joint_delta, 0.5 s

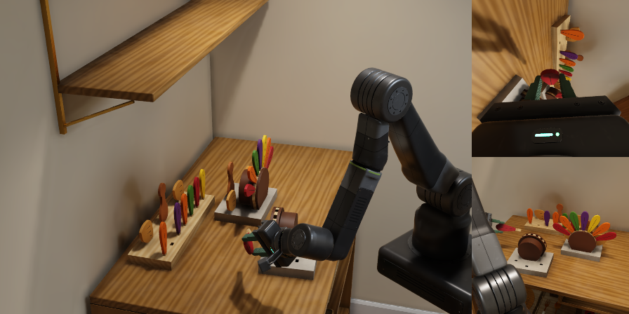R joints -86 48 105 -80 63 41, 299 467 141, 88 1 -48, 45 32 83, 35. Torso joints 456. Base. Camera -725 1341 1046, 70 -56 -44, -63 -77 -2

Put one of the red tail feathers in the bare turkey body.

R441506488545604768490
